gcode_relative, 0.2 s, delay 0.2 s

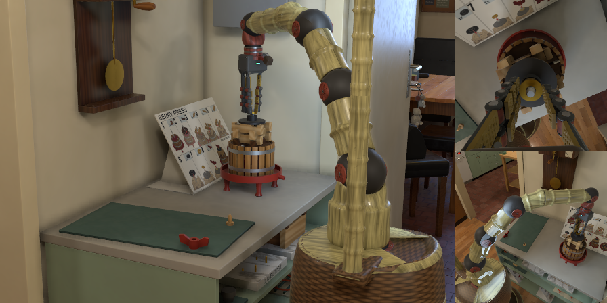R 589 -429 293, 0 0 -100, -34 -94 0, 34. Base. Camera -570 1663 715, 50 -83 -24, -86 -52 0

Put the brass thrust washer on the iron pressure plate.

G91 G1 X-0.2 Y0.7 Z-1.9 A0.0 B0.0 C0.0 S1.4
